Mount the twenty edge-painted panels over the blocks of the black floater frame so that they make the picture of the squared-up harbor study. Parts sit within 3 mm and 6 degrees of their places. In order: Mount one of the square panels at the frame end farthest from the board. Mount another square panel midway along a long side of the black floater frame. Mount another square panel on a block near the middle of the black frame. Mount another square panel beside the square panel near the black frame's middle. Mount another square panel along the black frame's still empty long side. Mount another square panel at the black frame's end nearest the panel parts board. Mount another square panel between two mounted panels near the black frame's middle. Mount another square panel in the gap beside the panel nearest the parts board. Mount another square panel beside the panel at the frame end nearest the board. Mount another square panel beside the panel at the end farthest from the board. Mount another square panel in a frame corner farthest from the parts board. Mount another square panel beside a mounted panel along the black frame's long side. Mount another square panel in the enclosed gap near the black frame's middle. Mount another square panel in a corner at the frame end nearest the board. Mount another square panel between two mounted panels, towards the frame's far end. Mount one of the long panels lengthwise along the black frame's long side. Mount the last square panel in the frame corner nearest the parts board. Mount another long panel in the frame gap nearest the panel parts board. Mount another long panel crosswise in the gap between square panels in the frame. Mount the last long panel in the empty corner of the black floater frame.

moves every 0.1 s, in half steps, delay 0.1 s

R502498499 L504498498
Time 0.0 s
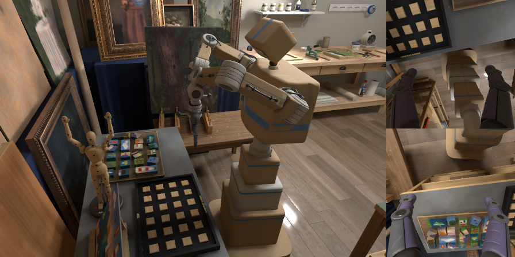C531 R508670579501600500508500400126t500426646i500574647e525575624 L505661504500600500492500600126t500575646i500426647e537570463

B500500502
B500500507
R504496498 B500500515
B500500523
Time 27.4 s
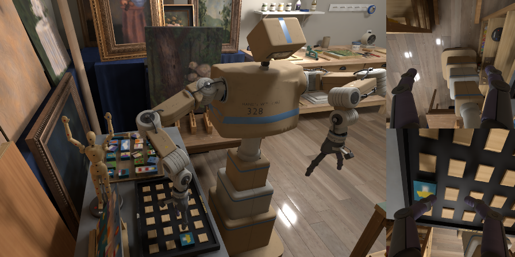C531 R490708426501600500457500590052t500465646i500534647e455615465 L634657440500600500404500472126t500575646i500426647e672577476

R448496618503472497500
R447498621505470496500
R447498621505470496500
R446496619503470497500
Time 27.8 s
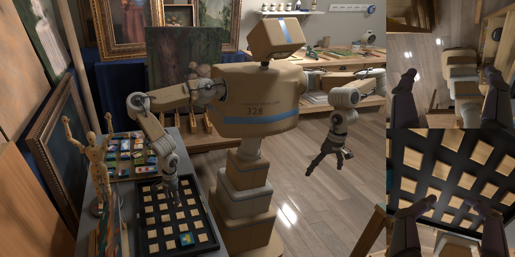C531 R478708451503600503438500579052t500465646i500534647e446601481 L634657440500600500404500472126t500575646i500426647e672577476

R446496619503472497500
R445498621503470497500e495436551
R447498621503470497500e499450547
R447496616503470497500
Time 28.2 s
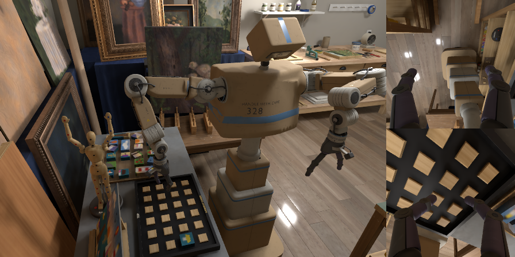C531 R466708476504600506423500564052t500465646i500534647e445588492 L634657440500600500404500472126t500575646i500426647e672577476

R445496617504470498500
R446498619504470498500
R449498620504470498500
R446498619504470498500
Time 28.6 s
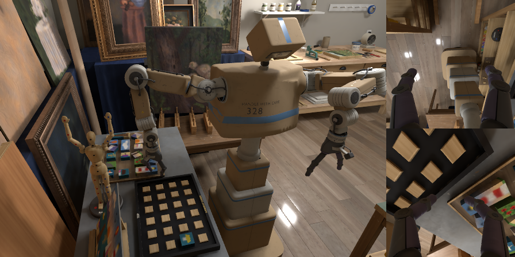C531 R455708501504599509411500546052t500465646i500534647e446582496 L634657440500600500404500472126t500575646i500426647e672577476

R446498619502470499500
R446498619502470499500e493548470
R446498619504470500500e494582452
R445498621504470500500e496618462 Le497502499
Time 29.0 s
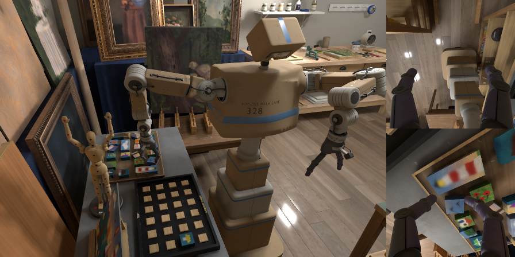C531 R443708526503599513403500525052t500465646i500534647e444592491 L634657440500600500404500472126t500575646i500426647e672577476

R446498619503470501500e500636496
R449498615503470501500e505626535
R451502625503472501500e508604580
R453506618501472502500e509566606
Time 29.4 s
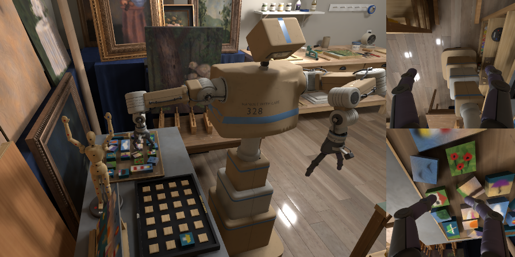C531 R431708551501599517400501503052t500465646i500534647e445618497 L634657440500600500404500472126t500575646i500426647e672577476

R449508620502472504500e514542623
R449510611502472504500e525532627
R459510589502478504500
R469508562500484504500
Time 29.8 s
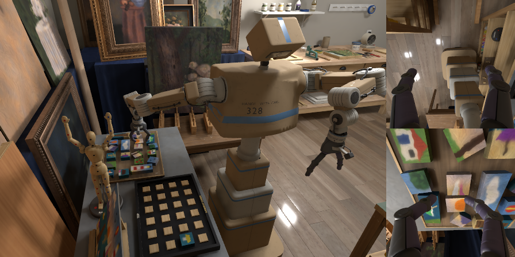C531 R421710575498598519402502483052t500465646i500534647e450625523 L634657440500600500404500472126t500575646i500426647e672578476

R482504532500492504500
hold
R497500499
hold
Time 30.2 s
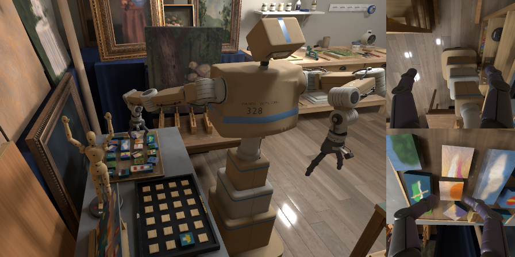C531 R418711581496598519403500478052t500465646i500534647e452624530 L634657440500600500404500472126t500575646i500426647e672578476

hold
hold
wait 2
R500498500
hold
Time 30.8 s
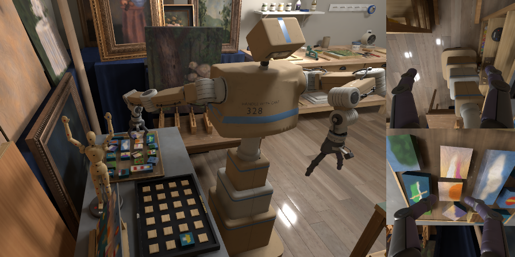C531 R418711581496598518402500478052t500465646i500534647e452624530 L634657440500600500404500472126t500575646i500426647e672578476

hold
R502496499t500499500i500501500
R493486484503498501500t500498500i500502500
R481476463
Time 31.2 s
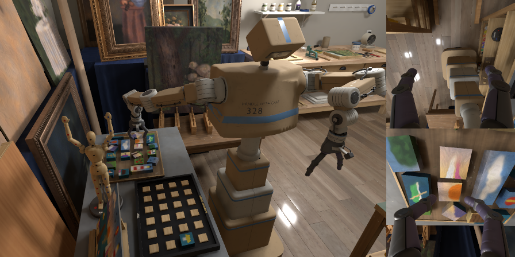C531 R417711580495598519403500477054t500464646i500535647e451624527 L634657440500600500404500472126t500575646i500426647e672578476

R467480436507500501500
R458490416509502500500t500499500
R450496404510500502500
R446496401510500502500
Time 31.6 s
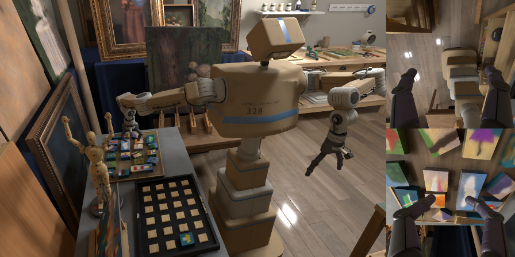C531 R408708563494597524403500477056t500463646i500536647e446621509 L634657440500600500404500472126t500575646i500426647e672578476

R449496402512500501500
R448498400512500503500
R451500406510500502500
R451500412510500502500
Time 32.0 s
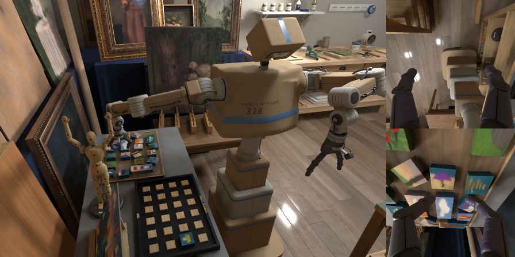C531 R397708542493594532403500477056t500463646i500536647e445616496 L634657440500600500404500472126t500575646i500426647e672577476

R461502430508500503500
R472504449
R486502474503500501500
hold
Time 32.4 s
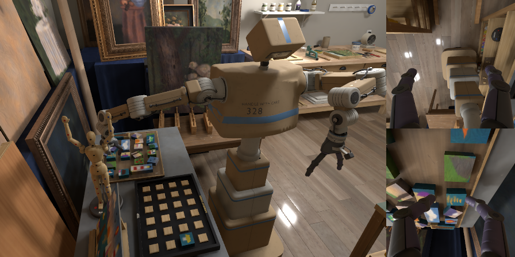C531 R390709530492593536403500478056t500463646i500536647e445617494 L634657440500600500404500472126t500575646i500426647e672577476

hold
hold
hold
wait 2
R506498504
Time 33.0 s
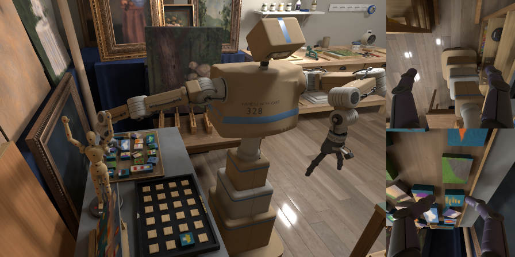C531 R390710530492593537403500478056t500463646i500536647e445617494 L634657440500600500404500472126t500575646i500426647e672577476

hold
hold
hold
B497500500
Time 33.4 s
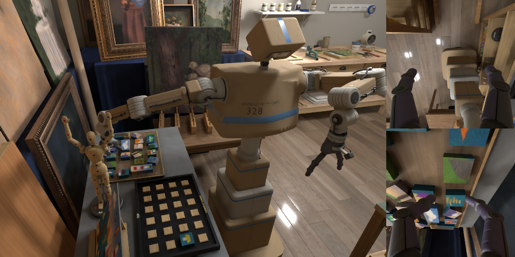C531 R390710531492593537403500478056t500463646i500536647e445616493 L634657440500600500404500472126t500575646i500426647e672577476

B486500499
R502496504 B472500498
B458501497
B448501497
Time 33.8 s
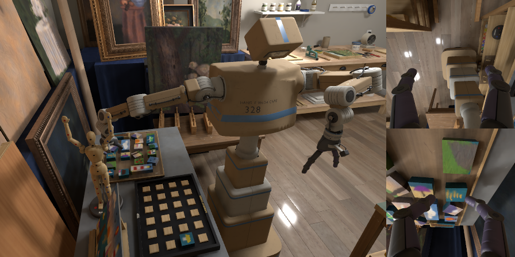C531 R388709541492593537402500478056t500463646i500536647e442617505 L631657450500600500404500473126t500575646i500426647e669577486

B442501497
B440500496
B444500496
B450501497
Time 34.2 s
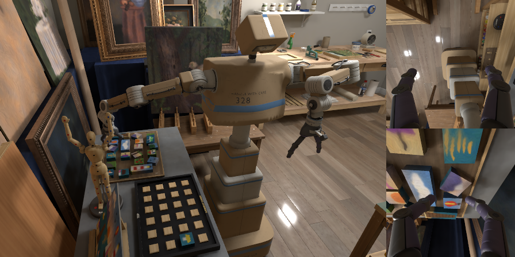C531 R381710568492593537402500479056t500463646i500536647e435616530 L623657474500600500403500474126t500575646i500426647e662577509

B461501498
B474500498
B488500499
hold
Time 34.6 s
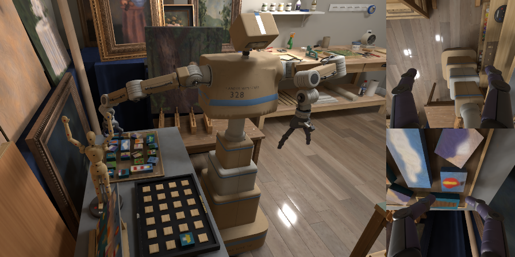C531 R378710581492593536402500480056t500463646i500536647e432616542 L620657486500600500403500474126t500575646i500426647e659578520

hold
hold
hold
hold
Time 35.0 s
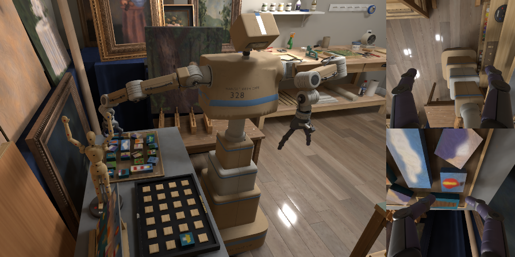C531 R378709580492593537402500480056t500463646i500536647e432616542 L620657485500600500403500474126t500575646i500426647e659577520

R500512489500498500500t500503500i500496500
R498526477t500506499i500491499
R500530480500498500500t500502500i500497500
R502526495t500499500i500502500
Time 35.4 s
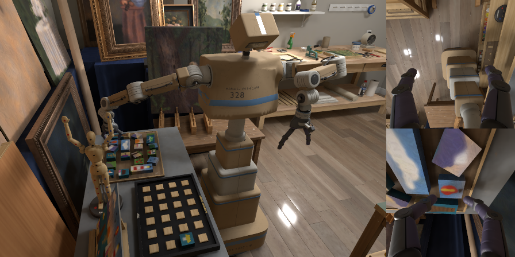C531 R378714577492593537402500479047t500467646i500530646e433620544 L620657485500600500403500474126t500575646i500426647e659577520

R503528503
R502524504
R502516504
R503508501
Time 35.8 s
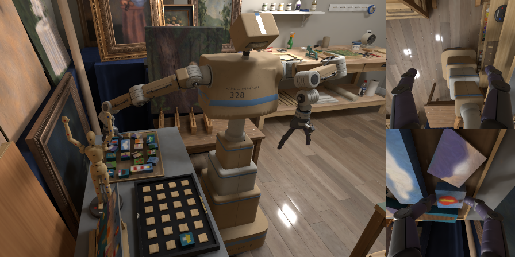C531 R378720577492593537402500478052t500465646i500534647e435626549 L620657485500600500403500474126t500575646i500426647e659577520

hold
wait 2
Rt500505500i500495500
hold
Rt500505500i500495500
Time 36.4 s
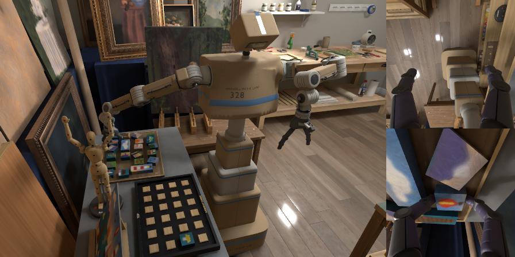C531 R378720577492593537402500478049t500467646i500532647e435627550 L620657485500600500403500474126t500575646i500426647e659577520

Rt500502499
Rt500505499i500491498
Rt500508498i500486497
R503492503t500509498
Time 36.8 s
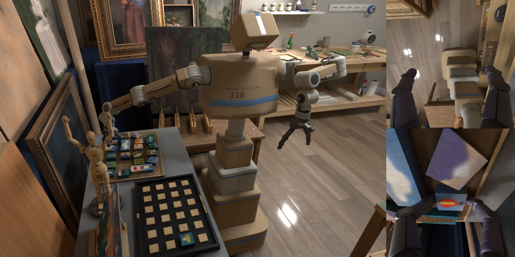C531 R378720577492593537402500478047t500468646i500531647e435627550 L620657485500600500403500474126t500575646i500426647e659577520

R503482503t500510498i500486497
R504472500
R504462498
R510458493500506500500
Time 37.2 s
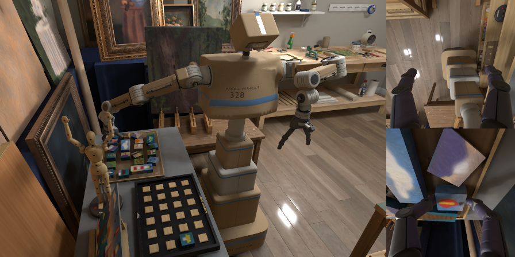C531 R378716577492593537402500478046t500469646i500531646e434622545 L620657485500600500403500474126t500575646i500426647e659577520

R523458483500516500500e492438444
R538462476499524503500
R562474467500536500500
R580484455501548497500e497430493 Le495500498
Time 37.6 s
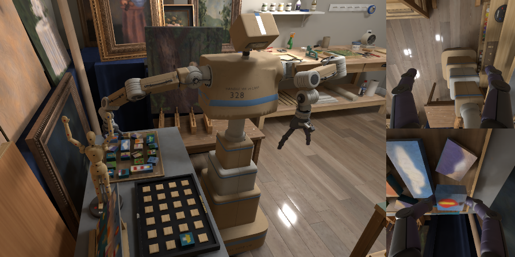C531 R383709573495593537400498491046t500469646i500531646e432605536 L620657485500600500403500474126t500575646i500426647e659578520

R592490436500558496500
R591492424501566497500
R593498414499570498500
R589498416499570498500
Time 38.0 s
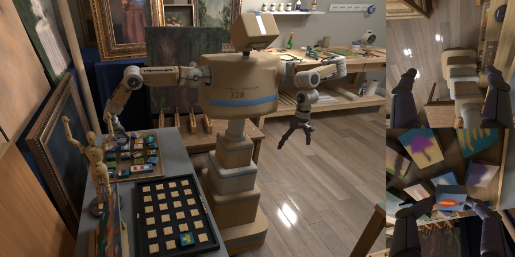C531 R402708559512593535406500534046t500469646i500531646e432596535 L620657485500600500403500474126t500575646i500426647e659578520

R586498415499572498500
R584498409499574498500
R577496408499572498500
R574496407499572498500
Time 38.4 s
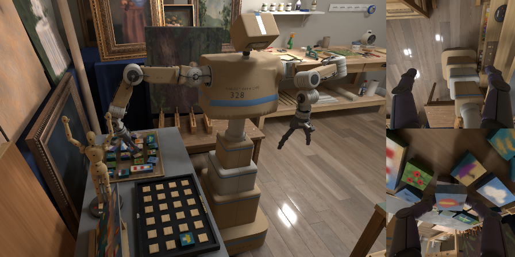C531 R421708539529593523436500577046t500469646i500531646e432593536 L620657485500600500403500474126t500575646i500426647e659578520

R571498404499572498500
R566498400500574500500
R560496396500574500500
R556496396499574498500
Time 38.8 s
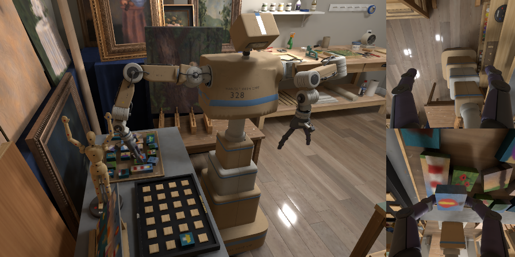C531 R435708518536593506484500599046t500469646i500531646e432593538 L620657485500600500403500474126t500575646i500426647e659578520

R552496393499574498500e497520503
R549496390498574501500
R544496390498572501500
R540496385499574498500
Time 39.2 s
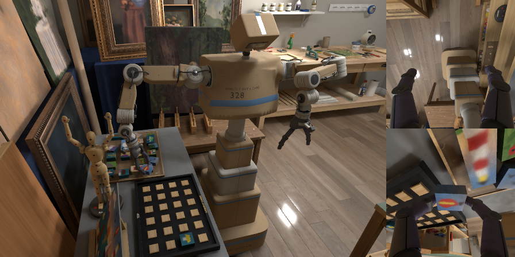C531 R446708494534593486537500593046t500469646i500531646e432597537 L620657485500600500403500474126t500575646i500426647e659578520

R535500383499572498500
R530506381498572501500
R524510384498570501500
R519512386500568500500
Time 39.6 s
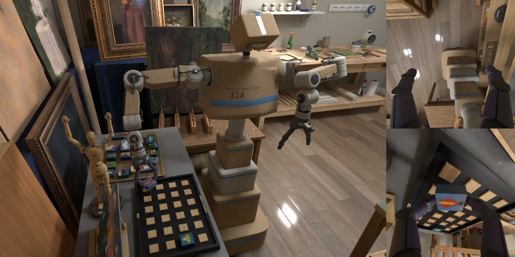C531 R453709468523593471579500562046t500469646i500531646e434605527 L620657485500600500403500474126t500575646i500426647e659578520

R514510401500558500500
R510506421498546501500
R505502454498528501500
R503498483
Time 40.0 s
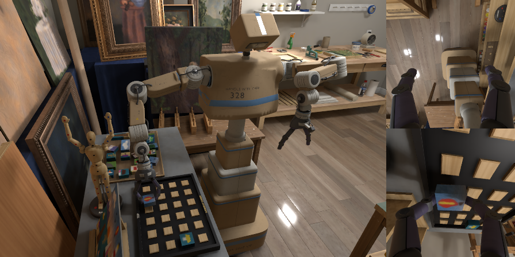C531 R455712447510593464596499526046t500469646i500531646e440613516 L620657485500600500403500474126t500575646i500426647e659578520

hold
hold
hold
hold
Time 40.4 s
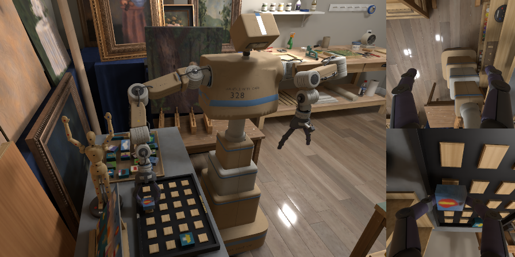C531 R455712446510593464597500525046t500469646i500531646e440613516 L620657485500600500403500474126t500575646i500426647e659577520

hold
R500496504
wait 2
R501498502
R502510499
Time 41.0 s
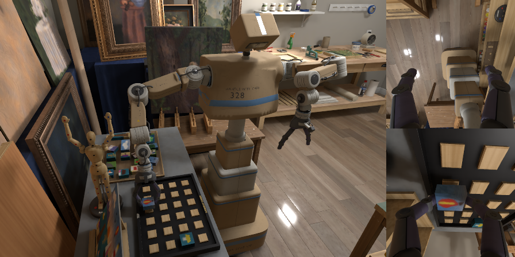C531 R455712446510593464597500526046t500469646i500531646e440613516 L620657485500600500403500474126t500575646i500426647e659578520

R503522497501502502500
R501526497
R502520499
R501512502
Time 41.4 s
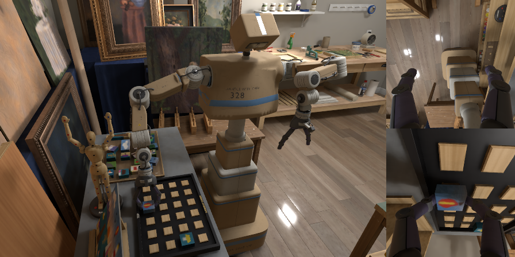C531 R455718445509593464597500525046t500469646i500531646e442616514 L620657485500600500403500474126t500575646i500426647e659578520

R501506502
hold
hold
R501496502
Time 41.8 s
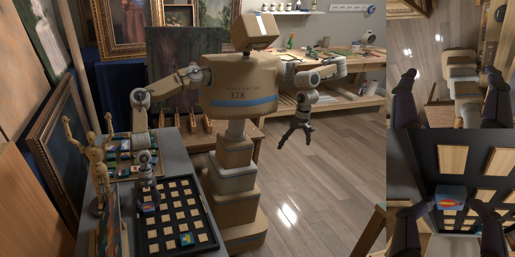C531 R455719446509593464597500525046t500469646i500531646e442617513 L620657485500600500403500474126t500575646i500426647e659578520

hold
Rt500507499i500489498
R503496503t500502500i500496500
Rt500499500i500501500
Rt500497500i500503500
hold
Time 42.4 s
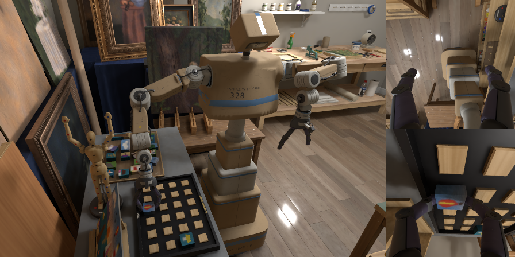C531 R455719446509593464597500525049t500467646i500532647e442617513 L620657485500600500403500474126t500575646i500426647e659578520

hold
Ri500501500
R501488502
R501480502
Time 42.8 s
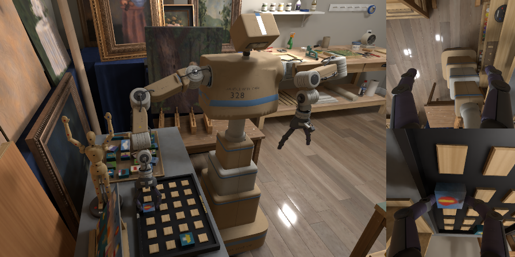C531 R455718446509593464597500525052t500465646i500534647e442617514 L620657485500600500403500474126t500575646i500426647e659578520

R502472504
R503468507500498500500
R505462526502490499500
R508460551504478500500
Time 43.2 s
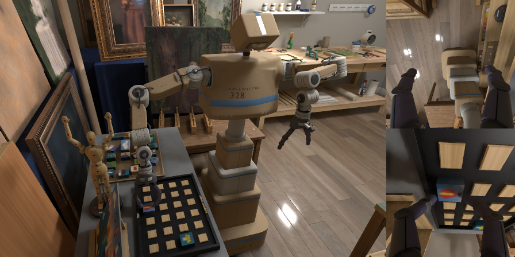C531 R456712448510593465596500528052t500465646i500534647e440613517 L620657485500600500403500474126t500575646i500426647e659578520

R507470578508464503500
R506484600511452506500
R497494614512442508500
R488496618513436509500
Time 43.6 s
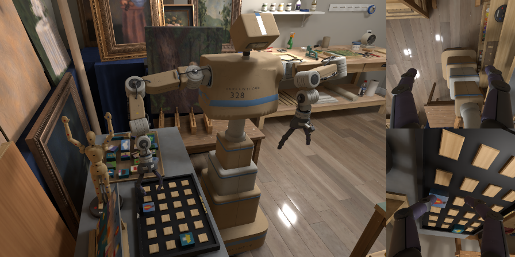C531 R456708467516596475582501557053t500465646i500534647e434605526 L620657485500600500403500474126t500575646i500426647e659578520

R471498614514434511500
R457498603512432512500
R441498593510432513500
R424498585509432516500e493486527
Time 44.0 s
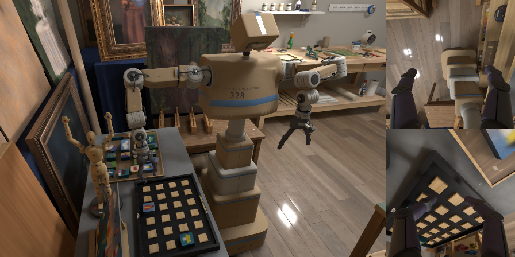C531 R447709489516598491545501589053t500465646i500534647e432599534 L620657485500600500403500474126t500575646i500426647e659578520

R410498574506432517500
R402500560503434516500
R395506550503438516500
R398510536500446515500
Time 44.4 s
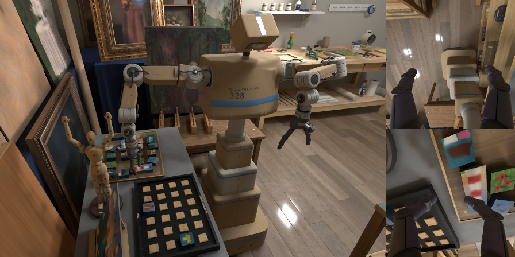C531 R426710503506600500499500600053t500465646i500534647e431596538 L620657485500600500403500474126t500575646i500426647e659578520

R416508523499458512500
R439504517500470509500
R467500509
R491498504499496503500
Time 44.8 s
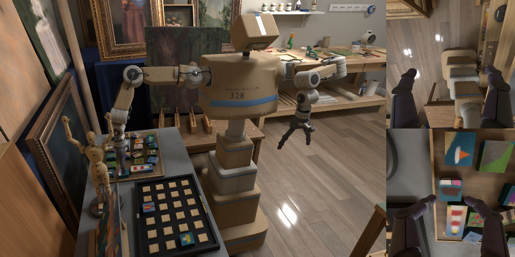C531 R412711506501600500476500597053t500465646i500534647e432597536 L620657485500600500403500474126t500575646i500426647e659578520

hold
hold
hold
hold
R502512499500498500500t500498500i500502500
